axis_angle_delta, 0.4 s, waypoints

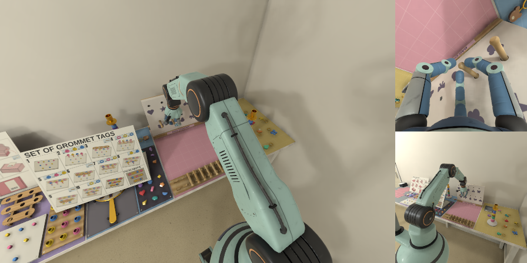R 684 31 952, 24 1 -97, 93 29 23, 20, tips 0 -19 146, 16 6 146, -16 6 145. Base. Head -25 47. Camera 42 176 1562, 62 -29 -73, -42 -91 0

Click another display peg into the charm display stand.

position: -1.7 0.0 2.0; rotation: -0.26 0.10 0.96 3.5; gripper: 2.9; thumb: 0.0 -0.4 0.0; index: 0.4 0.4 0.1; middle: -0.4 0.4 0.1
